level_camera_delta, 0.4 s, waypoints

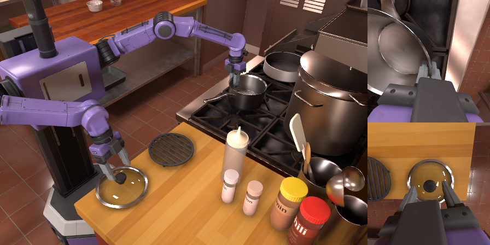R -204 731 626, 28 95 -16, -50 0 -87, 66. L 259 772 1211, 6 99 -8, -64 10 76, 11. Camera 825, 1 65 76, 100 -1 0

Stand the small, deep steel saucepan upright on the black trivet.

R500501500500500501500 L497486496500500499489
